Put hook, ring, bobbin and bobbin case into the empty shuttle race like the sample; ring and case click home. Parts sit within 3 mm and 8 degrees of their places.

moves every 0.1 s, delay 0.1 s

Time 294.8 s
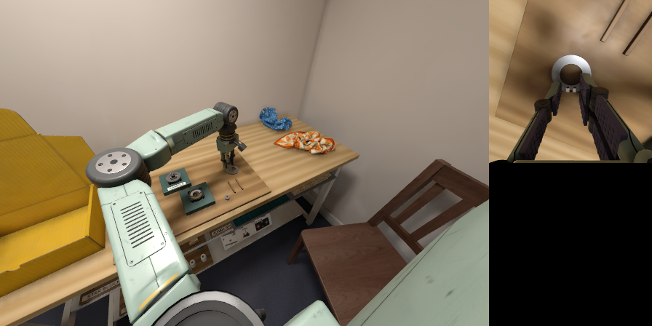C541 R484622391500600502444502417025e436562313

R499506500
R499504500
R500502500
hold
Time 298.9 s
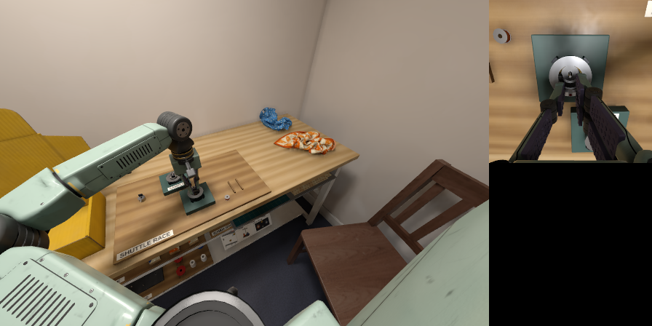C541 R453614351500600500412500452014e408561273

R500504500
hold
hold
R500503500501500501500
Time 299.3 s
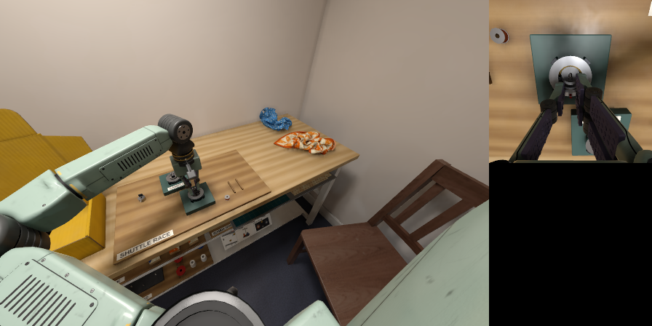C541 R453616351500600500412500452014e408561273

R500505500502500501500
R500507500
R500509500
R500511500
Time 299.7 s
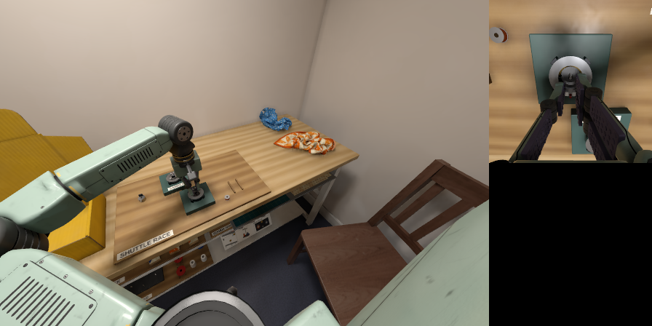C541 R453616352499600502412500452014e408562273

R500513500
R500515500500500500500
R500517500
hold
hold
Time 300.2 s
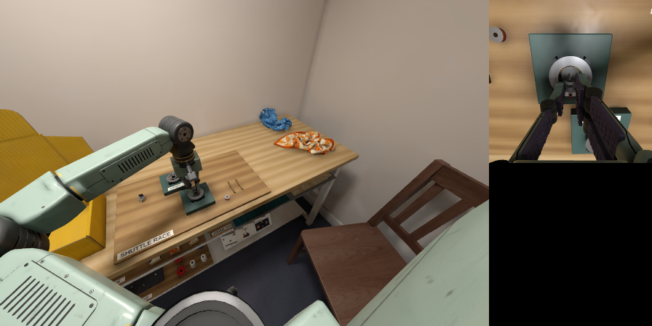C541 R453616352499600502412500452014e408562274

R500510500
R500504500
R500501499
R500499500
hold
